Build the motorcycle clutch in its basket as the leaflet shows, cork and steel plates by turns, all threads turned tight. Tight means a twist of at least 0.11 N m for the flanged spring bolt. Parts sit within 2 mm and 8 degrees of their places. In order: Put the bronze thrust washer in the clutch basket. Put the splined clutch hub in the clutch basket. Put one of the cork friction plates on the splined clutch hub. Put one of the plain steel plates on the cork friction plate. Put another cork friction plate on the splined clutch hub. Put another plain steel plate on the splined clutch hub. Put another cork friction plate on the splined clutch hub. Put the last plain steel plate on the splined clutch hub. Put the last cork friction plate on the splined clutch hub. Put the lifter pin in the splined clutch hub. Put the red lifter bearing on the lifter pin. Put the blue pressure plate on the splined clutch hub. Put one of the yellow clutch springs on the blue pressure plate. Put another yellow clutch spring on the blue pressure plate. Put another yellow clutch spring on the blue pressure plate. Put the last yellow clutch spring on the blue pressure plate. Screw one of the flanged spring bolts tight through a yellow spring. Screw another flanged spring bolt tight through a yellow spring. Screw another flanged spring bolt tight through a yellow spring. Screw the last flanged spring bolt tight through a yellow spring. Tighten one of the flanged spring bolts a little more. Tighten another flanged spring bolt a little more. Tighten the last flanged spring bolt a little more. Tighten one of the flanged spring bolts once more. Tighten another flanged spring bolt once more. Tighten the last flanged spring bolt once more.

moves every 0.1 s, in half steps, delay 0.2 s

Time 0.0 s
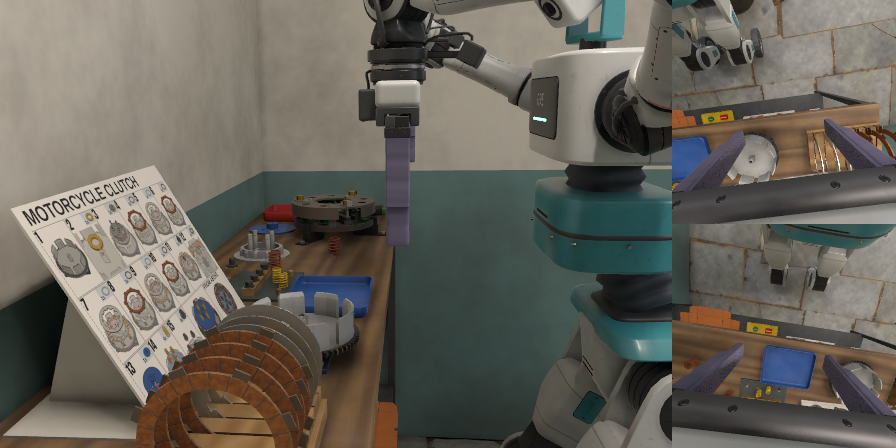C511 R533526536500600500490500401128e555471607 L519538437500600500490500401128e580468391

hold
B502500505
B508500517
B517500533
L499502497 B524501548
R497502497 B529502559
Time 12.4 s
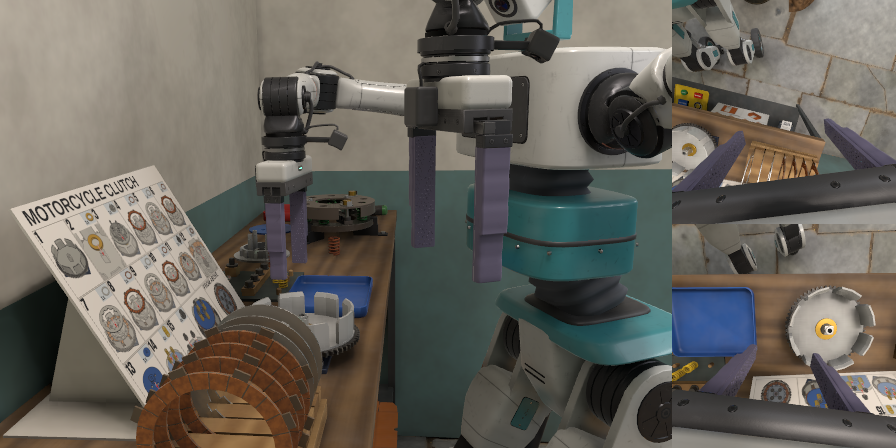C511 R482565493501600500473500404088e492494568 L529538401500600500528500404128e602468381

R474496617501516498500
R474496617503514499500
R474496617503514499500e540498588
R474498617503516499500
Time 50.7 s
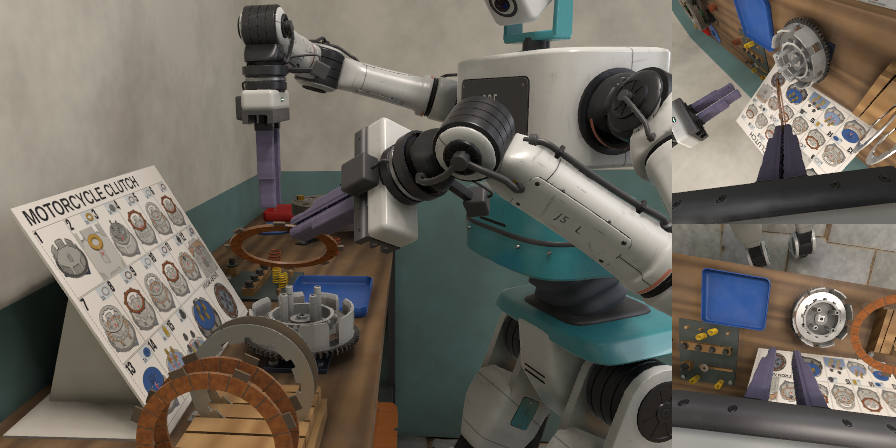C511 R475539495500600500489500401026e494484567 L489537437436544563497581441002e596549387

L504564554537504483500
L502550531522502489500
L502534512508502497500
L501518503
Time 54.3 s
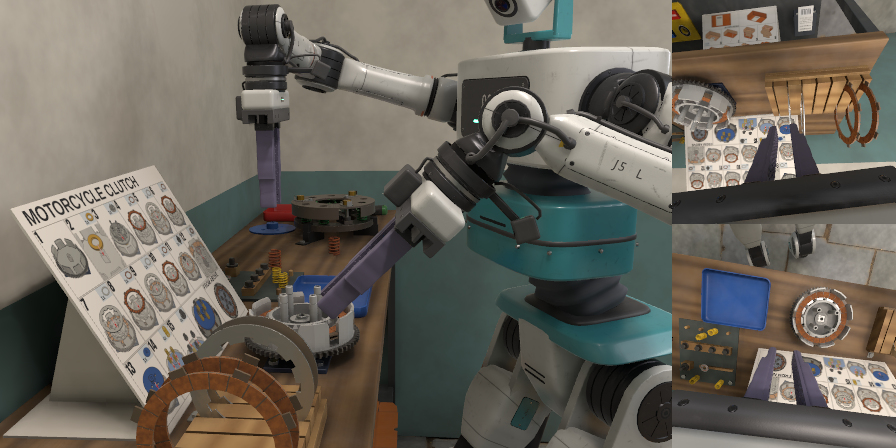C511 R475539495500600500489500401026e494484567 L497553412431571511489505401020e609533378

hold
hold
L492510499
L484518498504500500500
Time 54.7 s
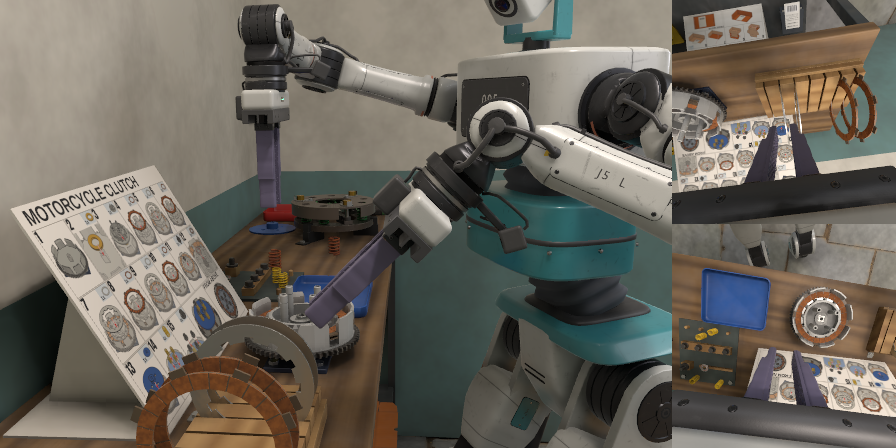C511 R475539495500600500489500401026e494484567 L495555412430571508489500401020e606535379

L478522500
L478522500503500499500
L480518501502500501500
L484514502
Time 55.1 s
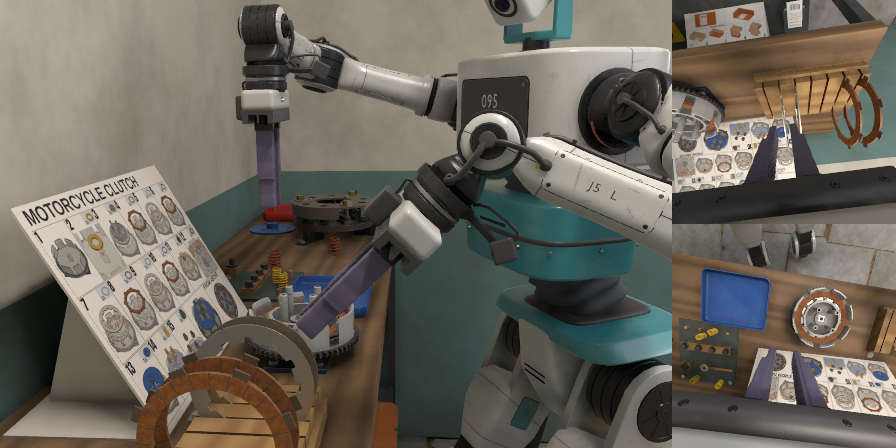C511 R475539495500600500489500401026e494484567 L492558412430571509489502401020e604537380

L493508501
L498502499
hold
L500500500500500500480
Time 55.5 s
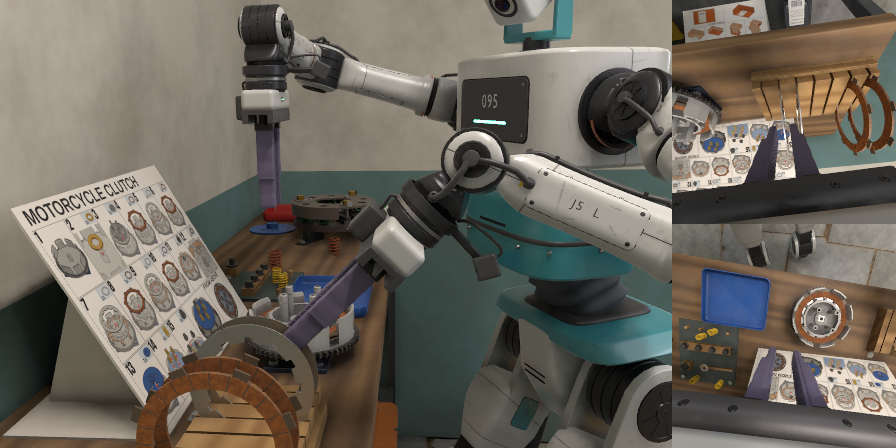C511 R475539495500600500489500401026e494484567 L488562412430571510489503401020e602540381

hold
hold
hold
hold
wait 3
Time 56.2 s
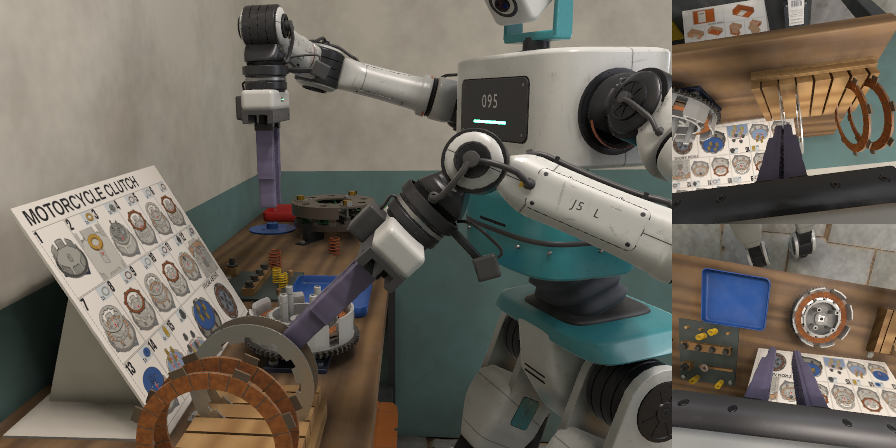C511 R475539495500600500489500401026e494484567 L488562412430571510489503401002e602540381

L500484500
L500462500
L500436500
L501420503503500499500
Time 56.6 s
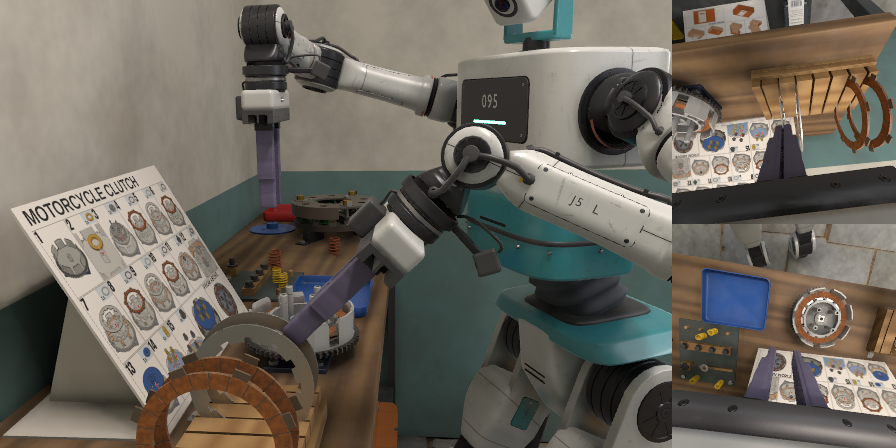C511 R475539495500600500489500401026e494484567 L488559412430571510489503401002e602540381

L501426513519498497500
L503444529536496496500
L507468552556496491500
L509484573568494487500e488536519
